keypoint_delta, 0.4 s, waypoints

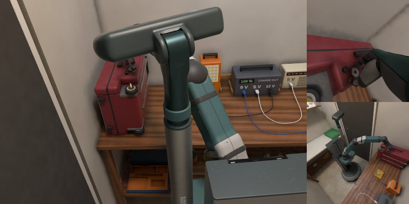R -170 627 1091, 0 100 0, -49 0 87, 24, tips 15 19 124, 16 73 125, 6 44 75. Base. Camera 1643, -6 61 79, 99 10 0

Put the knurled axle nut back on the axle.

R501501500496501506502501495t500505500i500497500m500500500 B500500500
